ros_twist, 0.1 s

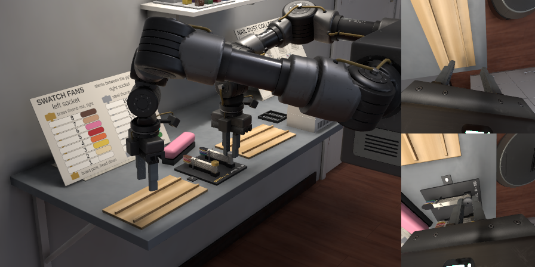R 544 -26 56, -1 0 -100, -100 1 1, 20. L 548 340 111, 0 0 -100, -90 43 0, 60. Base. Camera -304 1290 743, 55 -75 -37, -81 -59 0

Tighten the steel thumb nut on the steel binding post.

right_twist: {linear: {x: 0.000, y: 0.001, z: 0.000}, angular: {x: -0.05, y: -0.03, z: -2.08}}
right_gripper: {position: 0.017}
left_twist: {linear: {x: 0.000, y: 0.000, z: 0.000}, angular: {x: 0.00, y: 0.00, z: 0.00}}
left_gripper: {position: 0.060}
cmd_vel: {linear: {x: 0.000, y: 0.000}, angular: {z: 0.00}}
